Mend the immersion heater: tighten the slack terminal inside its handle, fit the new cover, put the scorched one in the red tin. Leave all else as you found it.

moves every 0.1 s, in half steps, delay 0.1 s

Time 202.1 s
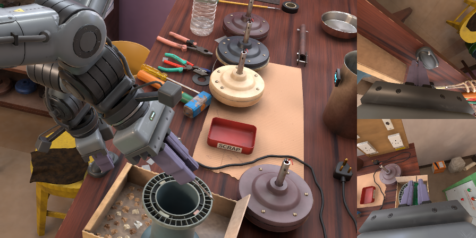C542 R517632364568571482475500403013e419561324 L478690417534594509474500597004e476583466

hold
hold
hold
L500500500501500496500
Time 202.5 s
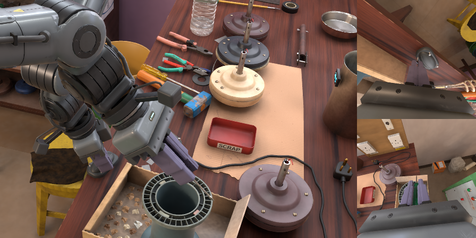C542 R517632364569571482475500403013e419561324 L478690417534593510474500597004e475583466

L500502500501500492500
hold
L498504500
hold
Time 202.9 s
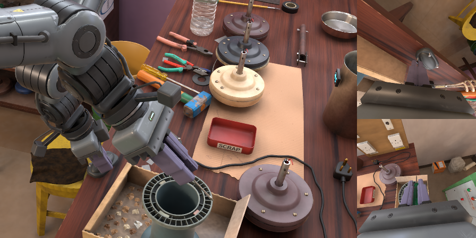C542 R517632364569571482475500403013e419561324 L478690417538592510474500597004e474583464

L500500500500500500510
L500500498500500500508
hold
L500500500
